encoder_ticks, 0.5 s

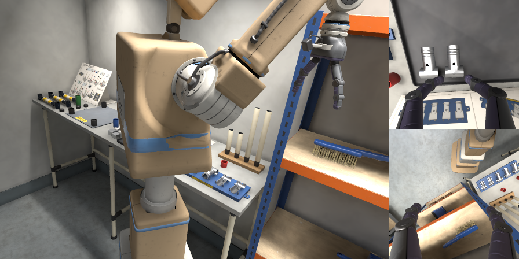R joints 149 12 -121 85 -85 57 60, 365 -188 532, 0 0 -100, 0 100 0, 126, tips 0 -74 146, 0 74 147. L joints 65 85 -115 94 -41 -5 40, 190 562 60, 0 0 -100, -54 84 0, 41, tips 0 29 146, 0 -28 147. Torso joints 688. Base. Camera -172 -676 670, 35 85 -39, 94 -34 10
3740,2182,675,3020,1085,2701,2730,126,0,-74,146,0,74,147,2787,3020,744,3122,1587,1989,2498,41,0,29,146,0,-28,147,688,0,0,2048

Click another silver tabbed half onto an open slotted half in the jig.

3740,2182,675,3019,1084,2701,2730,126,0,-74,146,0,74,147,2772,3005,738,3104,1608,1993,2502,41,0,30,146,0,-28,147,688,0,0,2048
